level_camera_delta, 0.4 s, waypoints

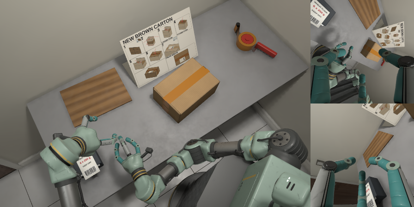R -141 1023 269, -48 21 85, 10 98 -18, 37, tips 0 -27 146, 23 13 146, -23 13 147. L -193 827 248, 21 84 50, -35 -42 84, 88, tips 0 52 146, 45 -26 147, -45 -26 147. Base. Camera 1252, 0 92 40, 100 0 0

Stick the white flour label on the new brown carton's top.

R501500499t500500500i500501500m500500500 L501500500500500500501t500500500i500500500m500500500 B504598522
